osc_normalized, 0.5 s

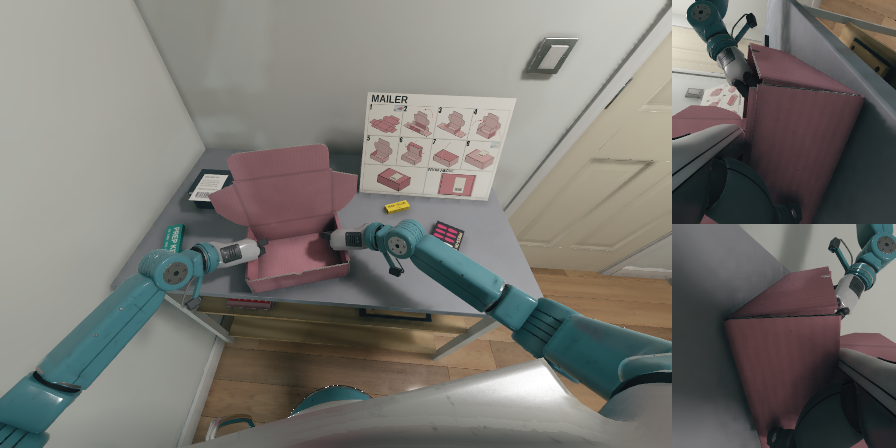R 519 -99 24, 69 5 -73, 5 99 11, 4, tips 12 37 122, 20 55 123, 5 58 123. L 519 135 33, 64 -5 -77, -6 99 -11, 7, tips 12 -37 122, 21 -58 124, 4 -59 124. Base. Camera 130 -15 581, 61 -12 -78, -19 -98 0

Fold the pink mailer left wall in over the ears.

[0.000, 0.000, 0.000, 0.000, 0.000, 0.000, 1.00, 0.000, 0.000, 0.000, 0.000, 0.000, 0.000, 0.000, 0.000, 0.000, -0.005, 0.002, -0.101, -0.001, -0.146, 0.019, 1.00, -0.003, 0.015, 0.003, 0.000, 0.000, 0.000, 0.000, 0.000, 0.000, 0.000, 0.000, 0.000]
